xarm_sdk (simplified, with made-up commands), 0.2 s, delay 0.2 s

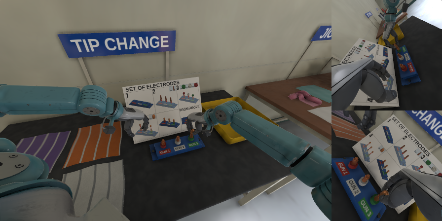R 546 136 99, 2 4 -100, 42 90 4, 10, tips 16 34 124, 21 59 125, 3 59 125. L 372 319 158, 0 0 -100, -95 31 0, 40, tips 15 -20 124, 21 -74 125, 4 -74 125. Base. Head 31 39. Camera 146 45 543, 66 41 -63, 52 -85 0
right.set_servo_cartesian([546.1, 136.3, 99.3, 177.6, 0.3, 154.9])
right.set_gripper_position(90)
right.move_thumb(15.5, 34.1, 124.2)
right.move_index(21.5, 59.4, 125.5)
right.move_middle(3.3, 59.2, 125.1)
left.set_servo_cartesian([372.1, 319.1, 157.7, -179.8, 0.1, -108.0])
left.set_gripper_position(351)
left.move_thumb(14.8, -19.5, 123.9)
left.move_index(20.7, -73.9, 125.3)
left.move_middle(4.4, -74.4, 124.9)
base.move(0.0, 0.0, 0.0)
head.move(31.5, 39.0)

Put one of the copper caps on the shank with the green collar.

right.set_servo_cartesian([546.1, 136.2, 92.8, 177.6, 0.3, 154.9])
right.set_gripper_position(0)
right.move_thumb(17.5, 49.3, 119.2)
right.move_index(19.8, 48.2, 121.2)
right.move_middle(3.8, 55.3, 123.3)
left.set_servo_cartesian([371.9, 319.3, 157.5, -179.8, 0.1, -107.9])
left.set_gripper_position(353)
left.move_thumb(15.0, -19.5, 123.9)
base.move(-0.1, -0.2, 0.0)
